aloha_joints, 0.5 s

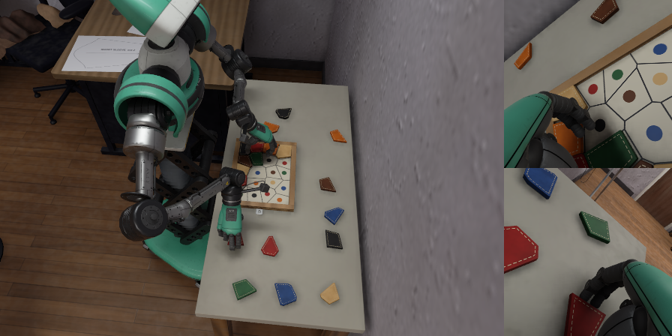R joints 13 75 -53 132 29 -103 146, 262 -358 15, 0 0 -100, 4 -100 0, 49, tips 15 14 124, 24 78 125, 6 78 125, -10 41 66, -21 39 59. L joints 37 21 -75 121 12 -107 86, 307 -19 52, -16 0 -99, -97 -16 16, 62, tips 15 -6 124, 24 -83 125, 6 -83 126, -10 -42 61, -22 -40 55. Torso joints 348. Base. Camera 372 -967 1196, -6 60 -79, 100 10 0
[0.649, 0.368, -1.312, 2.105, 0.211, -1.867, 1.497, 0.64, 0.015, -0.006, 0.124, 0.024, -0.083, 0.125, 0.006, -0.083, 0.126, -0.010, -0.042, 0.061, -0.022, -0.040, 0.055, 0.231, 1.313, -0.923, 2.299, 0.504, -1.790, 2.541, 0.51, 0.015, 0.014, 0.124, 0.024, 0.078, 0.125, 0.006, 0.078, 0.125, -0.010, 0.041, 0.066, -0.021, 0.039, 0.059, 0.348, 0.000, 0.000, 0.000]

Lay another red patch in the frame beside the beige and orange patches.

[0.636, 0.796, -1.165, 2.368, 0.328, -1.720, 1.422, 0.73, 0.015, -0.004, 0.124, 0.024, -0.089, 0.125, 0.006, -0.089, 0.126, -0.010, -0.042, 0.065, -0.021, -0.040, 0.058, 0.230, 1.315, -0.922, 2.301, 0.506, -1.787, 2.542, 0.34, 0.015, 0.022, 0.123, 0.024, 0.074, 0.124, 0.006, 0.075, 0.124, -0.010, 0.041, 0.063, -0.021, 0.039, 0.057, 0.348, 0.000, 0.000, 0.000]
